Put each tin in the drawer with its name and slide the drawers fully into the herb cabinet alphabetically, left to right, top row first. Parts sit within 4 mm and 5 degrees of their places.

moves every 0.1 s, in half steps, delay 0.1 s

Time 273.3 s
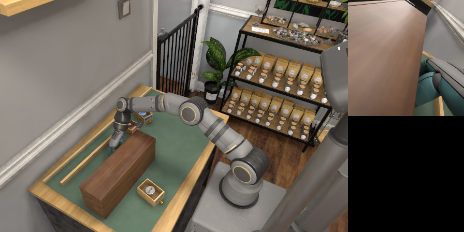C543 R456720425520597488437503422015t513526604i518553605m504553605e527648421

Rt499500500i500499500m500499500
Rt500503499i500497499m500499499
Rt500507498i500495498m500498499
Rt501510497i500493498m500497499
hold
R499498502i499493498
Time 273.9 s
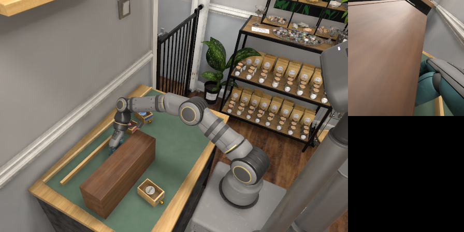C543 R456720425520597488437503422008t513529604i518551605m504549604e527648421

R495498504m500499500
R488498507502500501500
R481498511504500505500t501508498m500499500
R477500514505500508500i500492498
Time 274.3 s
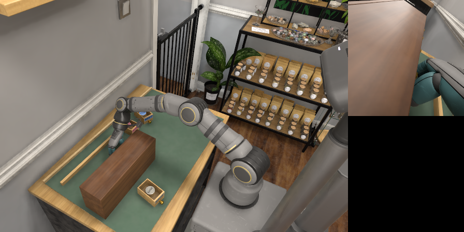C543 R455719426520597488437503422007t513529604i518551605m504548604e526649421

R474500514505500508500
R474498514505500508500
R473498516505500508500
R476498515505500508500m500499500
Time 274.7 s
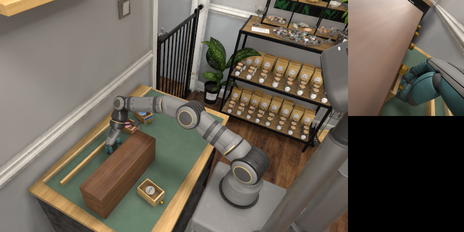C543 R450719429516598491437503422007t513530604i518550606m504547604e524654420

R480500513505500508500t501506498i499493498
R487500508i499494498
Rt501504499i499495498m500501500
Rt501504499
